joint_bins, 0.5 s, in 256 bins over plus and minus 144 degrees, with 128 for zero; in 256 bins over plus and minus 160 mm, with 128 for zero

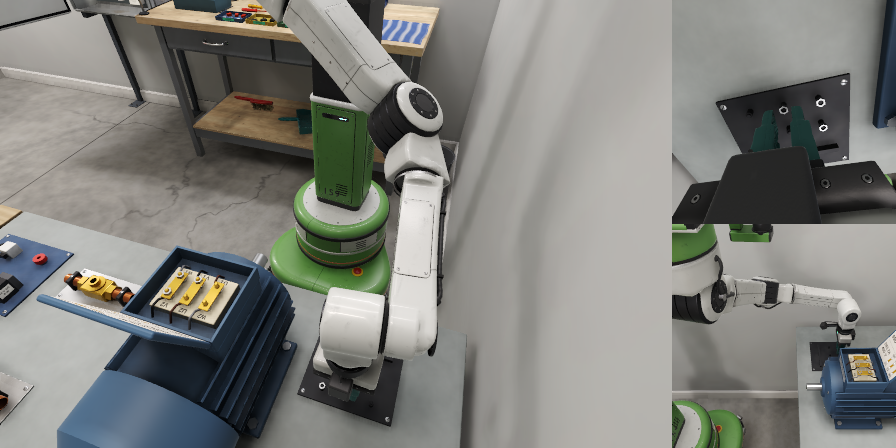R joints -82 56 92 66 -59 -76 9, 720 334 50, -1 0 -100, 6 -100 0, 18. Torso joints 562. Base. Camera 928 402 664, -64 -27 -71, -39 92 0

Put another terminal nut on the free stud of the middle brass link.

129 127 128 125 129 130 128 49 128 128 128 128
